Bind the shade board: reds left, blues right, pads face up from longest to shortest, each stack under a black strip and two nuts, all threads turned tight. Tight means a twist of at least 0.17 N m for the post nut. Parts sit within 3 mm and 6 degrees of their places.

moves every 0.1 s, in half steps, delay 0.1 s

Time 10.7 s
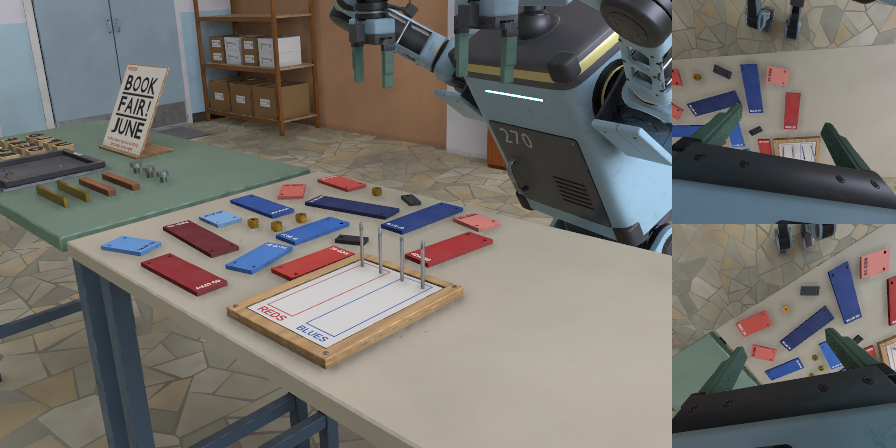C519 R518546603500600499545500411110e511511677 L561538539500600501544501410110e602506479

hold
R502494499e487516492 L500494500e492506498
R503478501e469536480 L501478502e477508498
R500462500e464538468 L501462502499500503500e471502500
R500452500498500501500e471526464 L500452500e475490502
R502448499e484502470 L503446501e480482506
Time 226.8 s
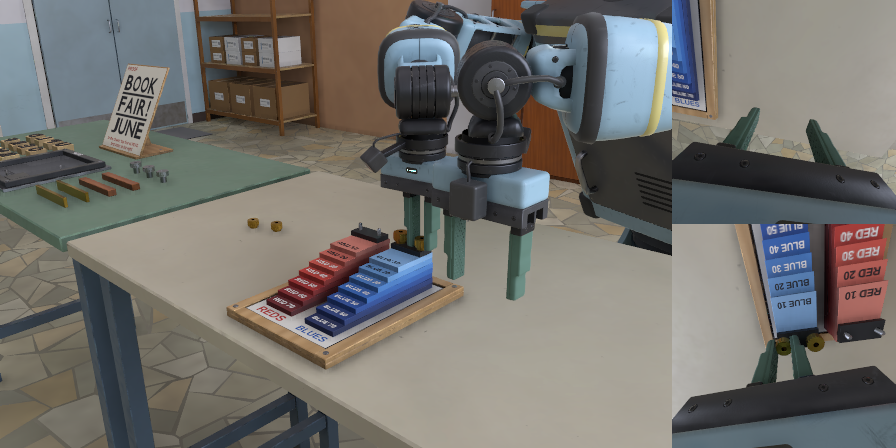C519 R527586472500600500441500581019e539518547 L536577412500600500568500427066e613522409

R500500500501612502500
R498500501501610502500
R498500501499612503500
R498500501499610503500e507484493
R498500501499610503500
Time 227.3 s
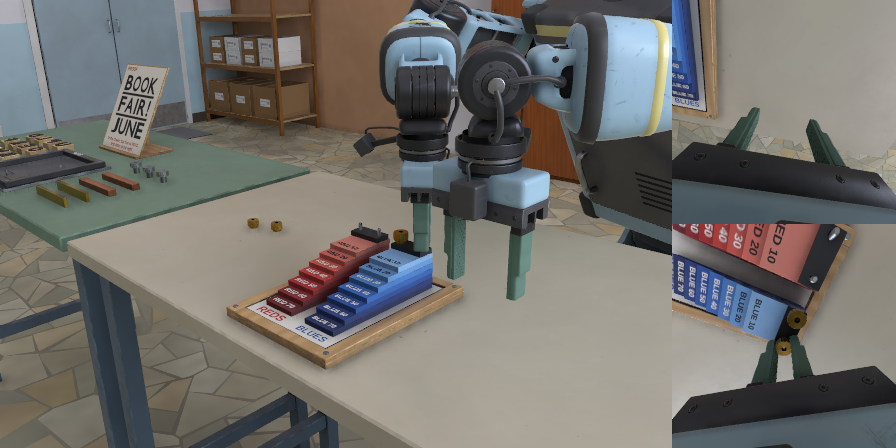C519 R527586472500600500541500591019e540515546 L536577412500600500568500427066e613522409

R498500501498604501500
R498500501500566500500
hold
hold
hold
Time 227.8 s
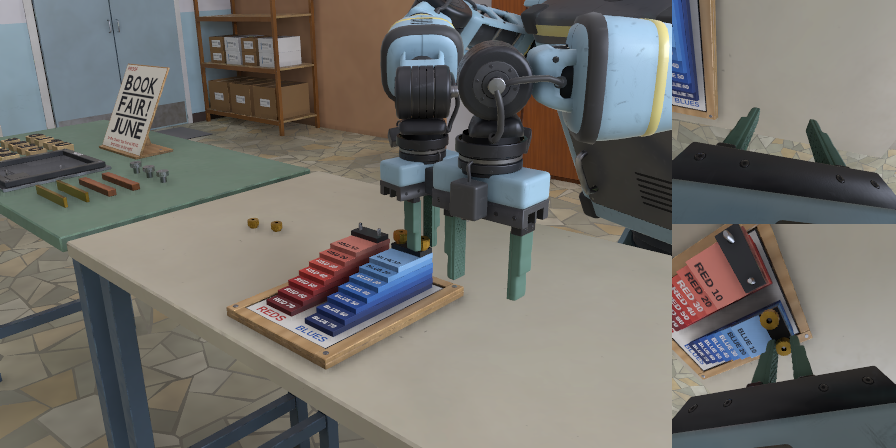C519 R527586472500600500585500553019e541514546 L537577412500600500568500427066e613522409

R498500501500502500510
R498500501500502500508
hold
hold
R502494499500476500500
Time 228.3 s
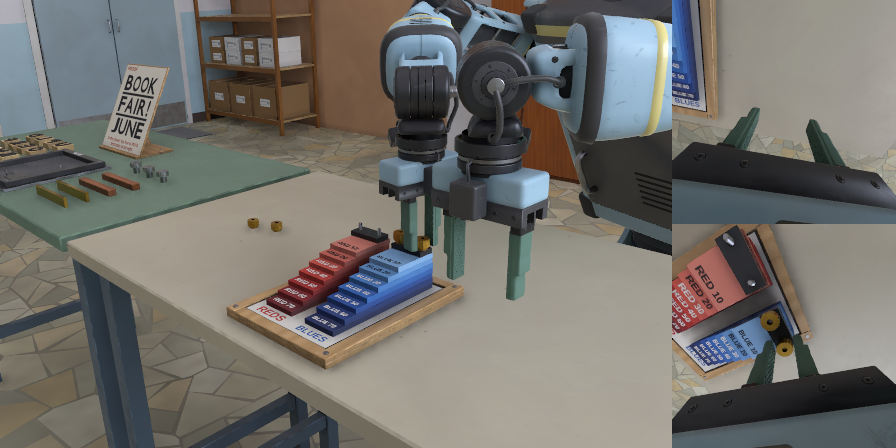C519 R526586473500600500584500554027e541514546 L536577412500600500568500427066e613522409

R502486499500432500500
R500480500502404499500
R500482500502396499500
R500488500500394500500
R498496501500394500500
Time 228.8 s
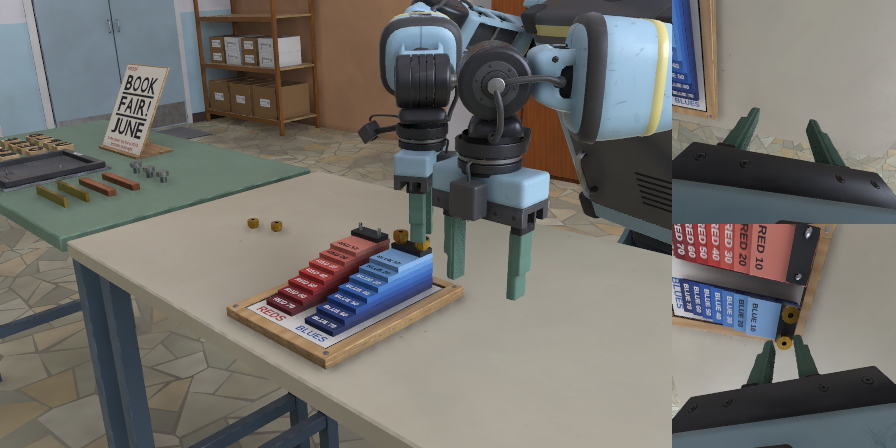C519 R527582473500600500509500600027e540515547 L536577412500600500568500427066e613522409

R497500502502394499500
R496500505502394499500e496504505
R494500506500394500500
R493500507500394500500
R492502510502394499500
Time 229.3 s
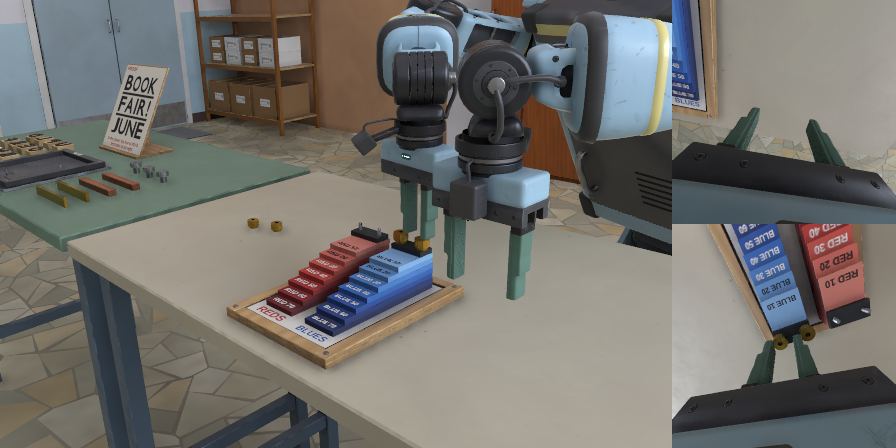C519 R525582474500600500427500568027e538517549 L537577412500600500568500427066e613522409

R489500509502394499500
R491500511501394497500
R491500511501396497500
R491500511500396500500
R491500511500394500500
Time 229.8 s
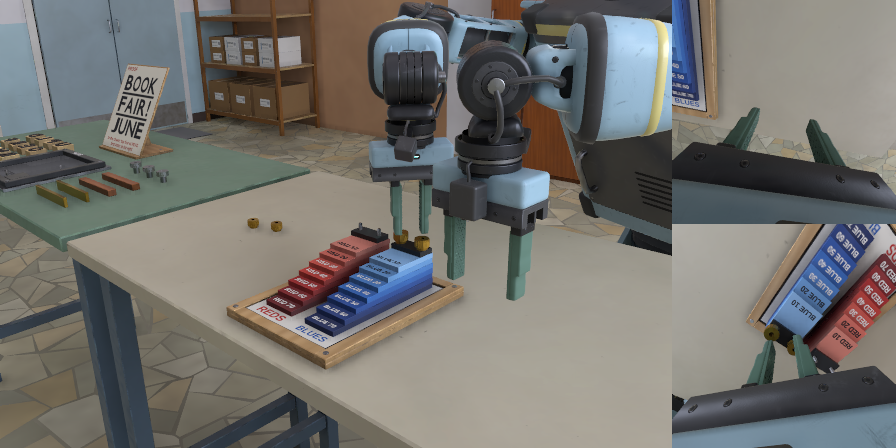C519 R523582477500600500403500475027e535520552 L536577412500600500568500427066e613522409

R489500509502394499500
R491500508502394499500
R493500507502394499500
R494500509502394499500
R494500506501394497500
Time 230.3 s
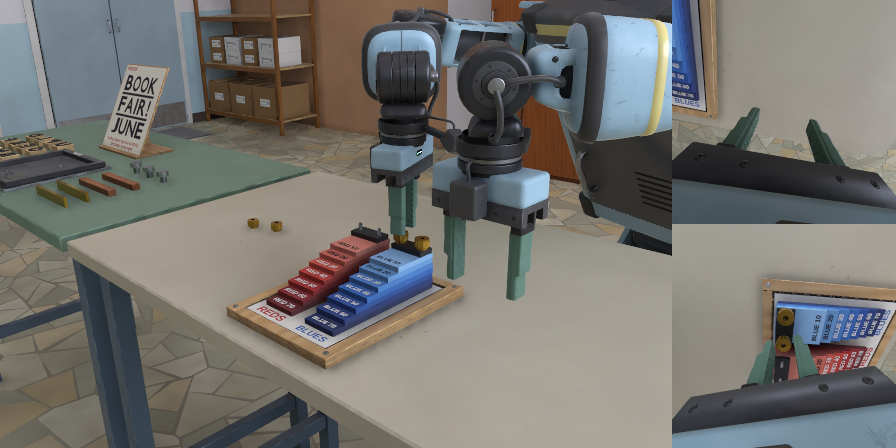C519 R520582479500600500469500405027e533522555 L536577412500600500568500427066e613522409

R497500502501394497500e499500506
R498506501500394500500
R500512500500394500500
R500518500502394499500
R500520500502394499500
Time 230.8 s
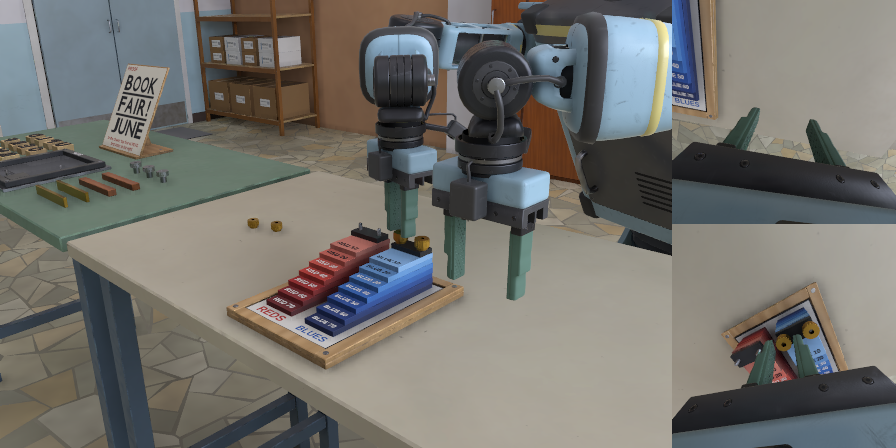C519 R520584480500600500564500423027e533525555 L536577412500600500568500427066e613522409

R500516500502418499500
R500506500500462500500
hold
hold
R500500500500500500500
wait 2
R500500500500500500474
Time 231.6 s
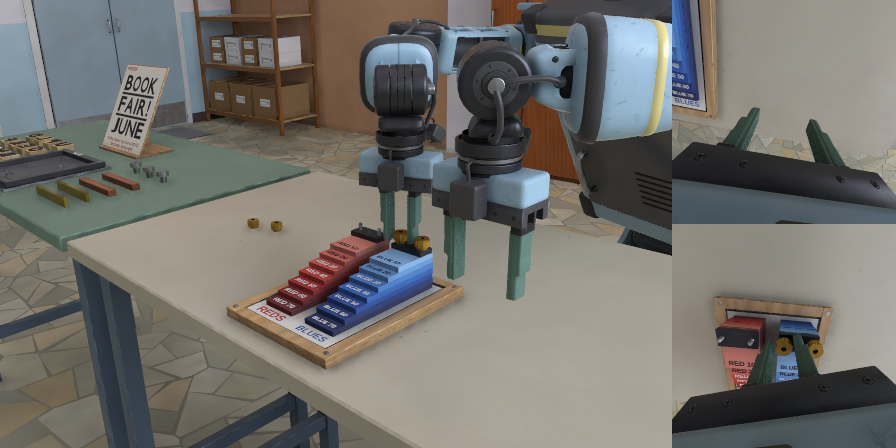C519 R520586480500600500588500452027e532526555 L536577412500600500568500427066e613522409

hold
hold
hold
R500500500500524500500
R500500500500568500500
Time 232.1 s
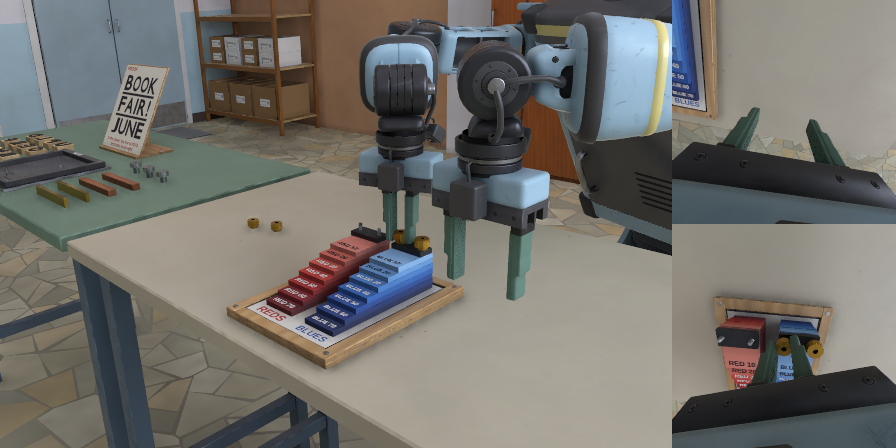C519 R520586480500600500584500446019e532526555 L536577412500600500568500427066e613522409

R500500500498598501500
R500500500498606501500
R500500500498606501500e501490497
R500500500499606503500
R500500500499606503500
